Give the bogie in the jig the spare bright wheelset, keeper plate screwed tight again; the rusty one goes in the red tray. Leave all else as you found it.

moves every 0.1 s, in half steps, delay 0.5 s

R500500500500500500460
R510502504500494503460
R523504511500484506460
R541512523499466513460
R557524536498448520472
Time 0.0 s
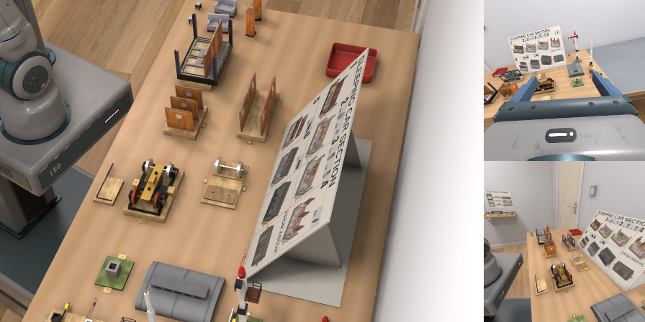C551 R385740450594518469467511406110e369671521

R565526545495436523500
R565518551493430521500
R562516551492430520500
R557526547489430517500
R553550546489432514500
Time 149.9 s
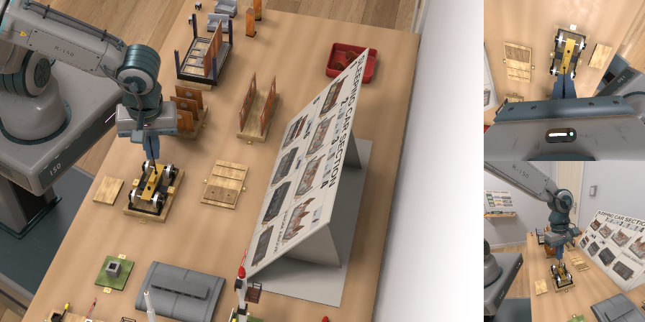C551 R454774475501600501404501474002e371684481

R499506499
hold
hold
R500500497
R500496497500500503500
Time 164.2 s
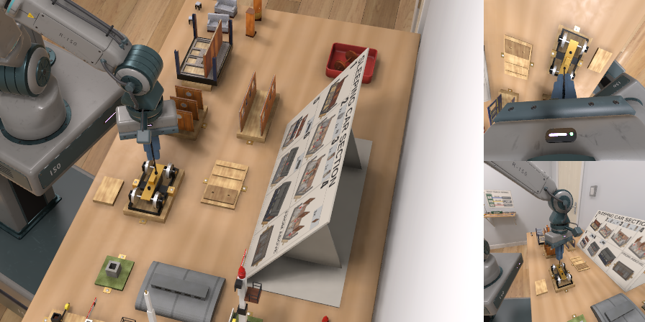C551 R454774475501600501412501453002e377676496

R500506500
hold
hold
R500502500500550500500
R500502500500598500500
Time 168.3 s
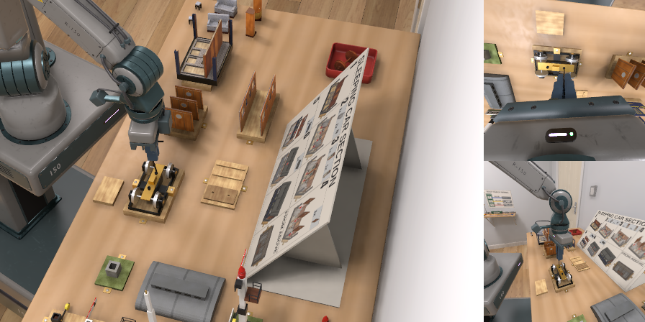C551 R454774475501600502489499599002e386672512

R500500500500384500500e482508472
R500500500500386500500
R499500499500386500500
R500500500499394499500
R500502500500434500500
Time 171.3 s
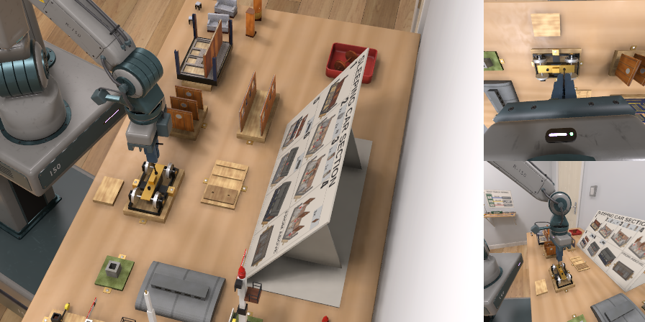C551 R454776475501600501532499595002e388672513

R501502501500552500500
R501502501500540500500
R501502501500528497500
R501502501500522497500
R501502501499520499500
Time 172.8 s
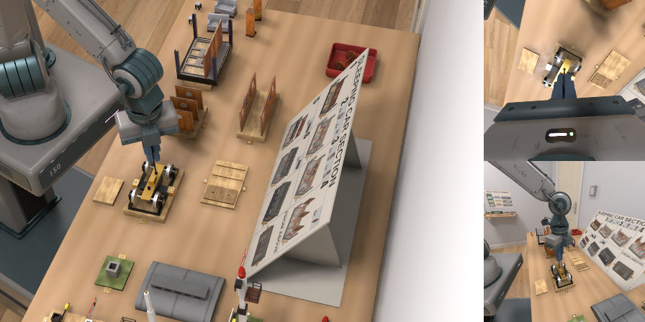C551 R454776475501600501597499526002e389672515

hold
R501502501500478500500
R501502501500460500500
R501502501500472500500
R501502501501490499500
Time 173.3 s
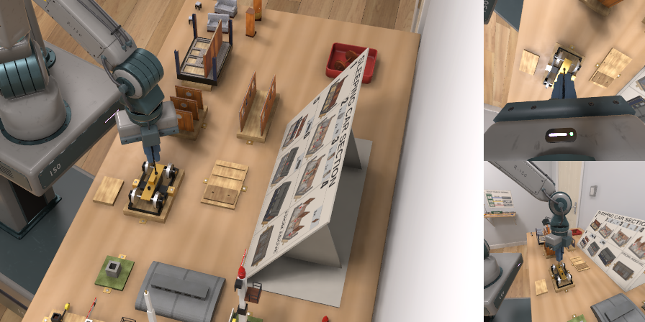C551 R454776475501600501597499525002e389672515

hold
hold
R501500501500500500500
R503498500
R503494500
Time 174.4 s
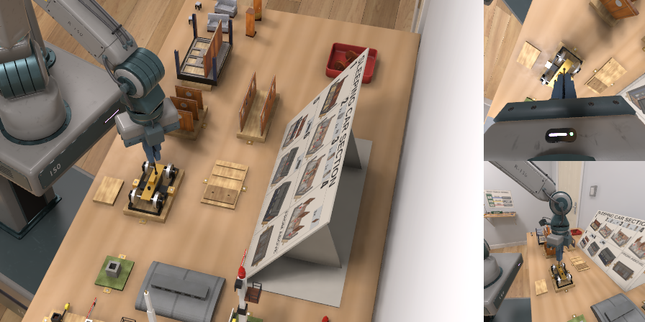C551 R454775475501600501590499543002e389672515

R497496489500390500500
R495498482500388500500
R494498480499388499500
R494500477499390499500e493502482
R495500479500388500500e492504476
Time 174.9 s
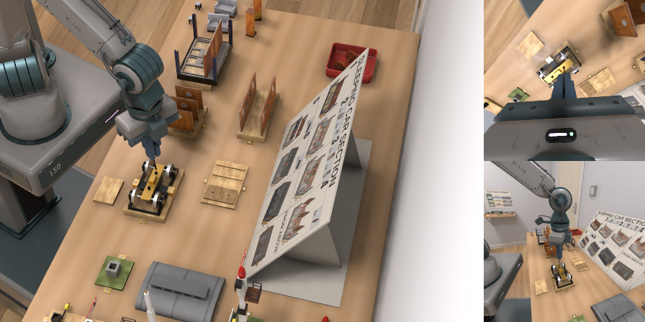C551 R454772475501600501563499578002e388672516

R494500477500388500500e493504479
R494500480499388499500e493504482
R494502483499390499500
R495504485500390500500
R497508492500388500500
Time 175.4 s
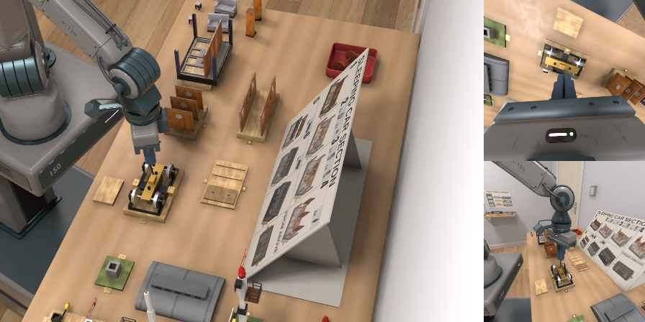C551 R452772470501600501464499593002e387672512

R499512499499396499500
R500508500499436499500
R500502500500478500500
R500500500500496500500
hold
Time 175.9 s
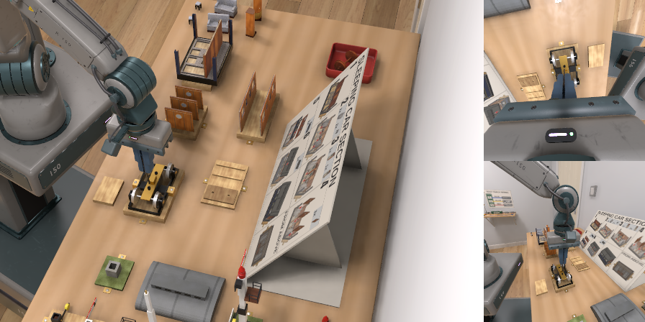C551 R451773465501600501401500515002e384673506

hold
hold
R500502500
R500506500
R500508500
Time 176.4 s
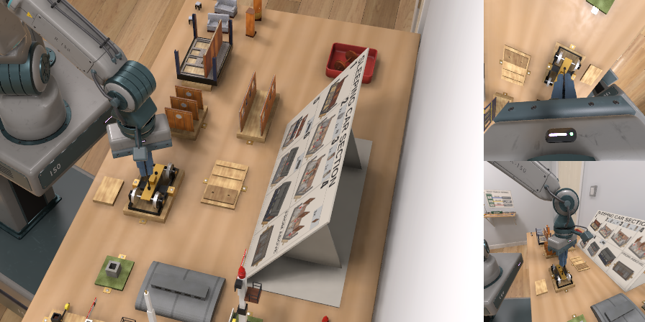C551 R451774465501600500403501476002e384674505

hold
R500508500
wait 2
R497502500
R497498500
hold
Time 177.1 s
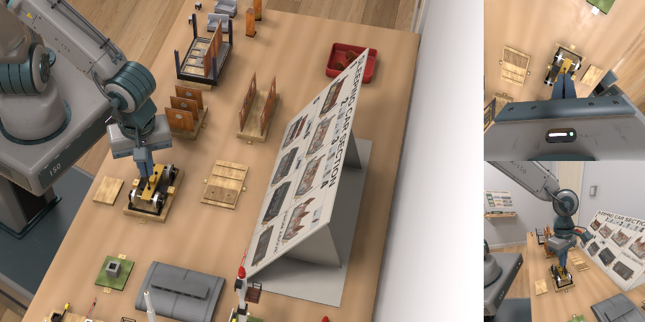C551 R451774465501600500403501476002e384674505

hold
R500504500
R500508500
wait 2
R500498500501486501500
R501494501501474501500
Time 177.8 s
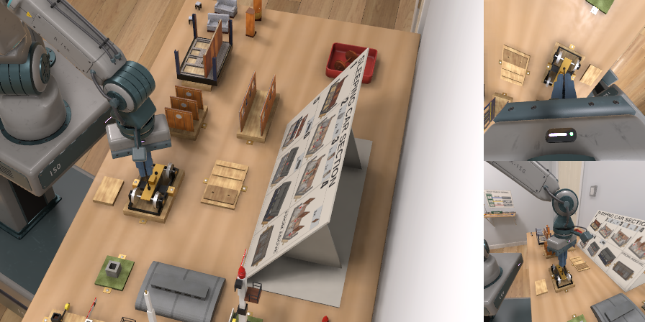C551 R451774465501600500403501476002e384674505

R501494501500470500500
R500496500500470500500
R499498499500470500500
R500500500500472500500e493502490
R500502500500482500500
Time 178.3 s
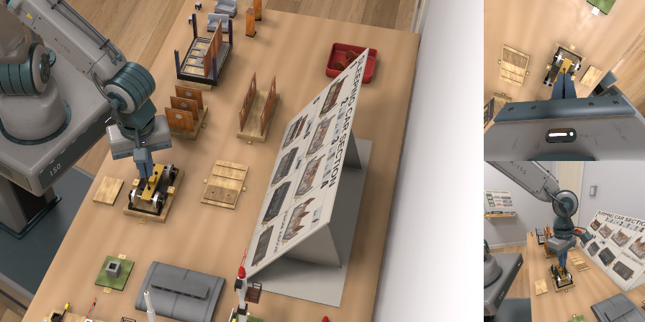C551 R451775465501600501405501469002e384674504

R500504500
R500506500
R500508500
hold
hold
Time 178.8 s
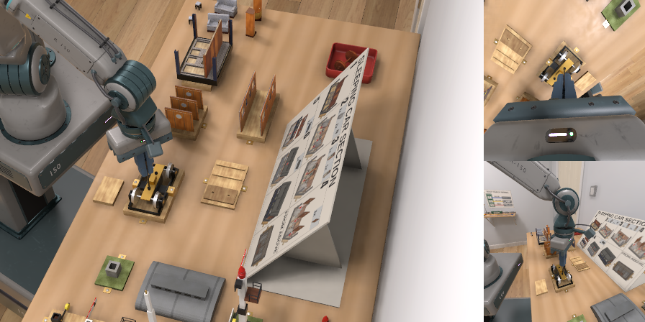C551 R451774465501600501416501445002e382674503

R499502499
R499496499
hold
R500500500
R500504500
R500504497
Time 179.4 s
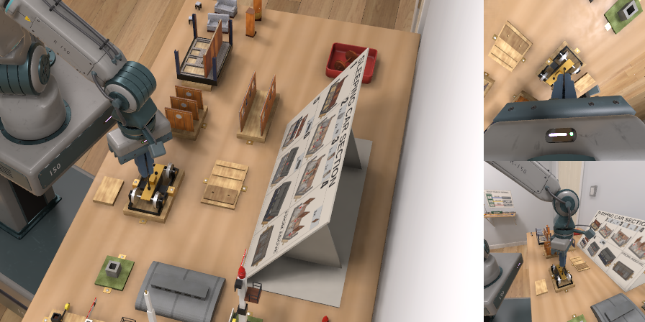C551 R451774465501600501417501444002e382674502

R501502499
hold
R501502501
hold
R500502503
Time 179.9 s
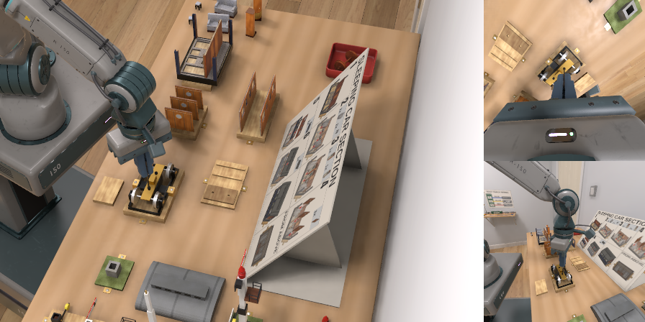C551 R451775465501600501417501444002e382674502

hold
hold
R499500501
hold
R497502500
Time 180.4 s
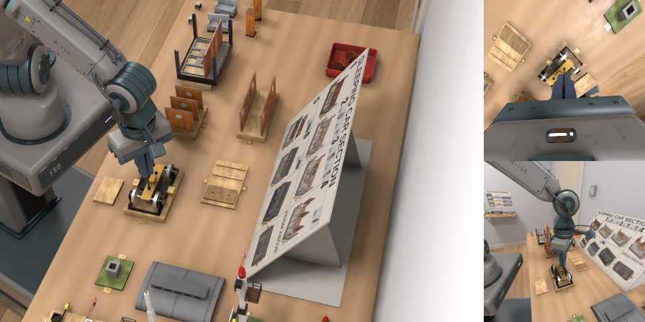C551 R451775465500600500417500444002e382674502

hold
R500504500
hold
hold
R500500500500514500500
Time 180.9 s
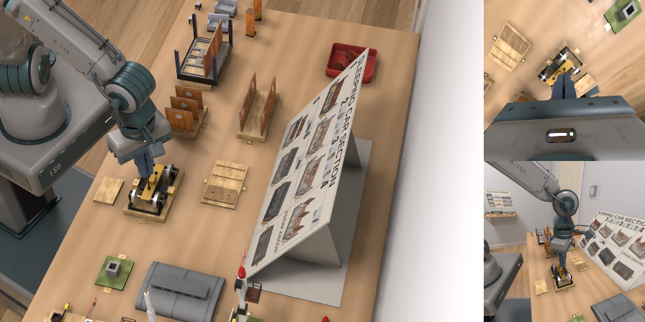C551 R451775465501600500417501444002e382674503

R500494500500530500500
R501494501500536500500
R501496501500538500500
R500500500500538500500
R500500500500536500500
R499500501500536500500
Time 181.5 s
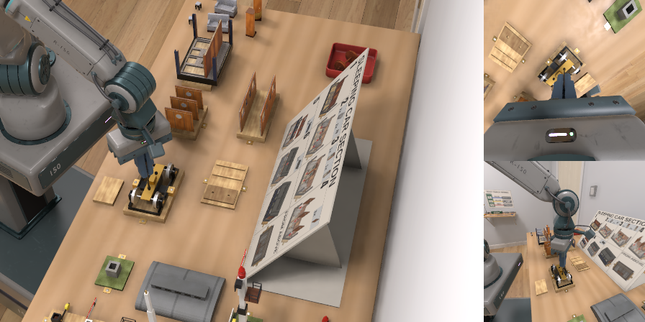C551 R451775465501600500413501450002e383674504

R500500500500536500500
R500500500500536500500
R500500500500534500500
R500500500500522500500
R500502500
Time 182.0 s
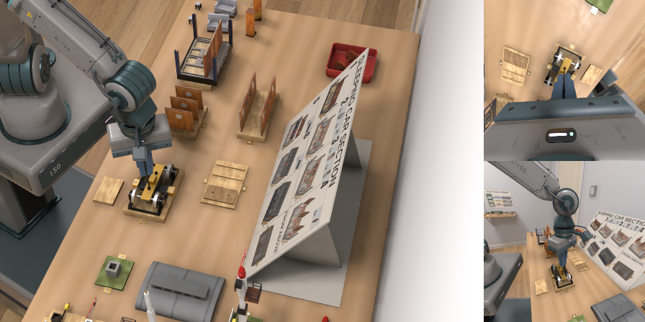C551 R451774465501600500401501483002e384674506

R499506499
R499508499
R500506500
hold
hold
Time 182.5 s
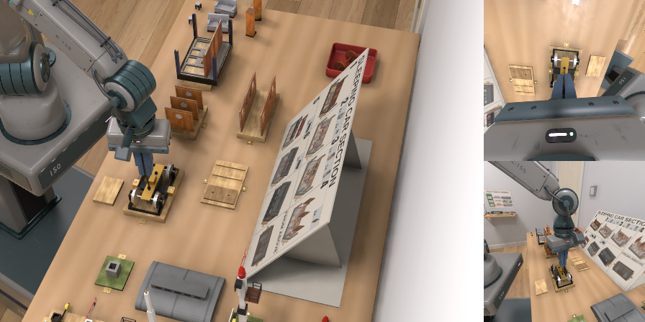C551 R451774465501600500401501511002e385673507

R500502500
R500496500
hold
R499500499
R500504497
R500504497
R501502499
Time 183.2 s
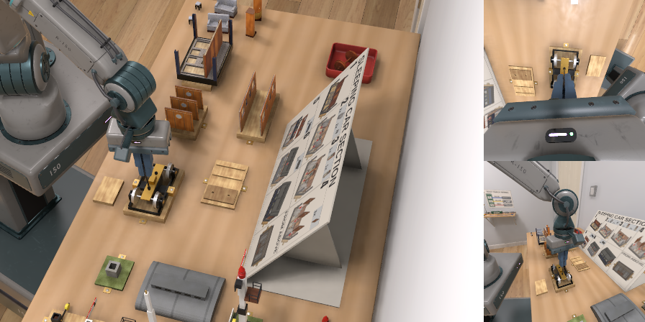C551 R451774465501600500401501510002e385673507

R503502500
hold
R501502501
R500502503
hold
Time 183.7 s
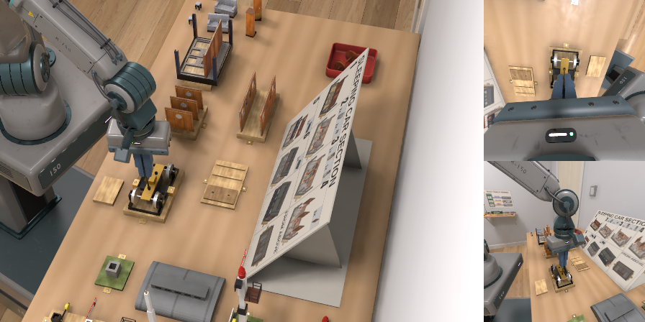C551 R451775465501600501401501510002e385674506

hold
R499502501
hold
R497502500
R500504500
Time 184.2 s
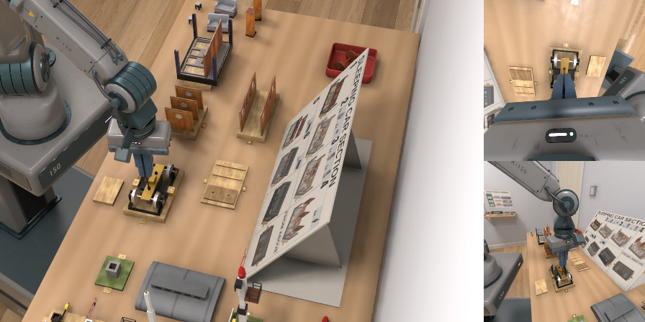C551 R451775465501600500401501510002e385673506

R500506500
hold
hold
R501500501500488500500
R501496501500474500500
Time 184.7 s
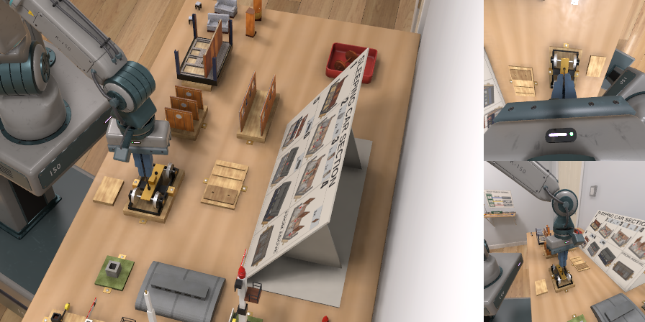C551 R451775465501600500401501510002e385673506

R500494500500468500500
R500496500500470500500
R500500500500470500500
R500500500500472500500
R500502500500482500500
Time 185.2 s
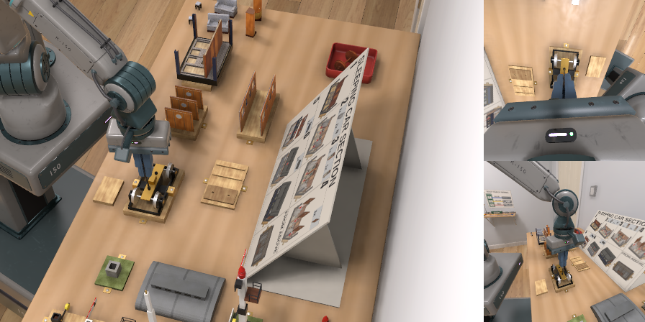C551 R451775465501600500400501504002e385673506

hold
R499504499
R499504499
hold
R501502499
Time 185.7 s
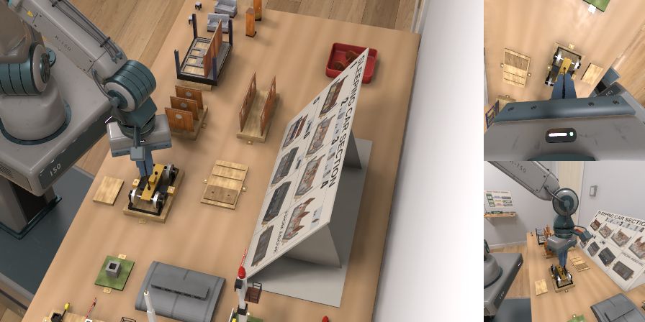C551 R451774465501600500403501477002e384674506

R503502500
R501500501
hold
R500500503
hold
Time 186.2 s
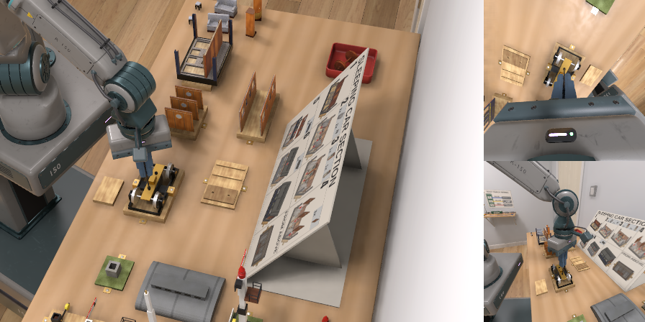C551 R451775465501600500403501476002e384674505

R499500501
R497500500
hold
R500502500501500501500
R500504500
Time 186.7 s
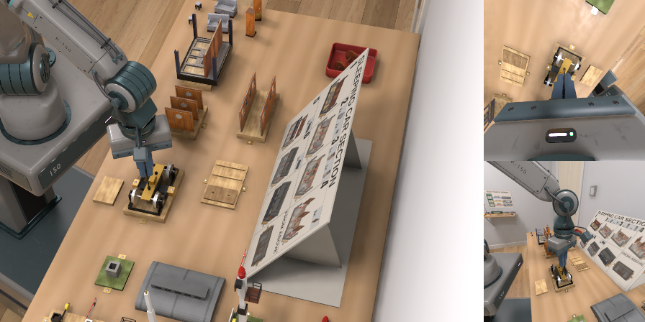C551 R451775465501600500403501476002e384674506

hold
R500504500
hold
hold
R500502500500546500500
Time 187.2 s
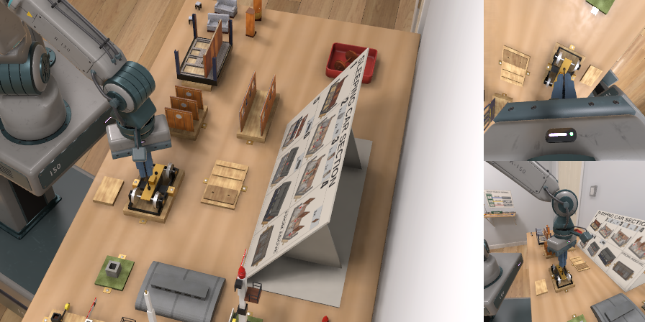C551 R451775465501600500403501476002e384674505

R500502500501592499500
R500502500500610500500
R501502501501612501500
R501502501501610501500
R500502500501610499500
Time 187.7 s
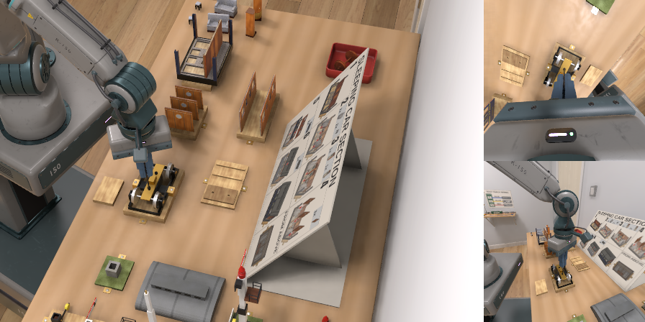C551 R451775465501600500402501480002e385674505

R500502500501612499500
R501502501500612500500
R501502501501610501500
R500502500501610499500
R500502500501610499500
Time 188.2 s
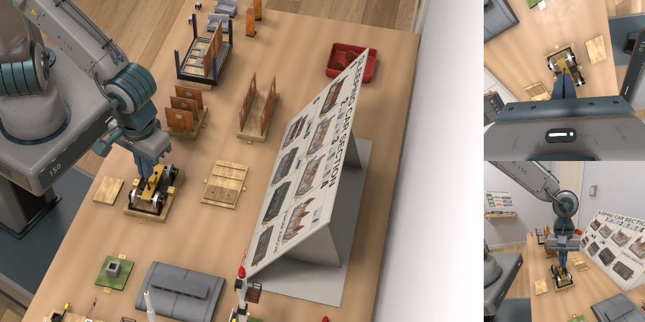C551 R451775465501600500440500580002e387673509

R500502500501610499500
R501502499503610500500e500502497
R501502499503610500500
R500502500500610500500
R500502500500612500500
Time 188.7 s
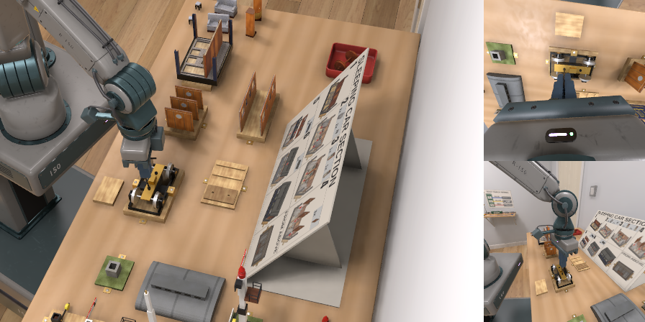C551 R451775465501600500530499596002e389673511

R500502500500612500500
R500502500500610500500
R500502500500610500500
R500502500501610499500
R500502500501610499500
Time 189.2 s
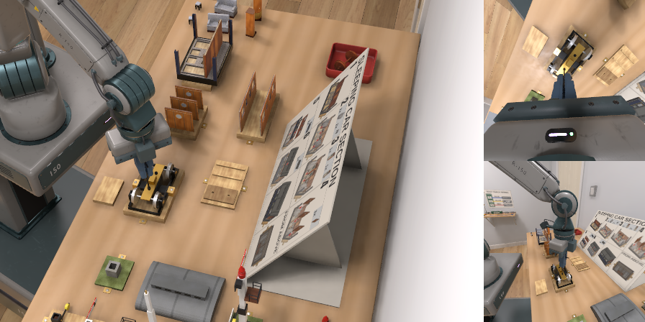C551 R451775465501600500597499523002e390673512

R500502500500610500500
R500502500501610501500
R500502500501604501500
R500496500500564500500
R500490500500514500500
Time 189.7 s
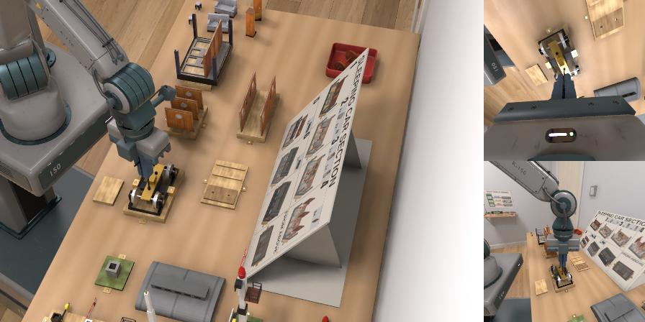C551 R451775465502600500569499427002e391673514

R500490500500454500500
R500496500500406500500
R501500499500386500500
R500500500500382500500
R500500500499380499500e491500492
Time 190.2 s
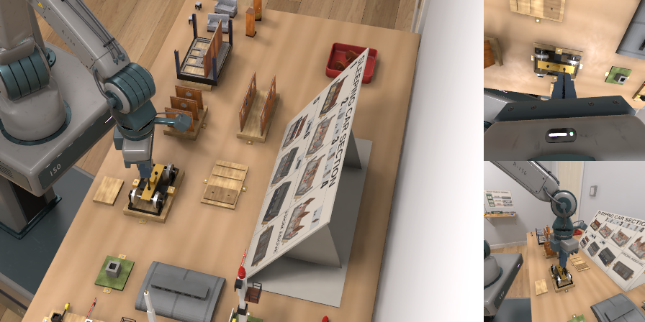C551 R451775465501600500496500400002e391672515

R499500499499382499500
R499500499500382500500
R501500501500380500500
R501500501500380500500
R500500500500382500500
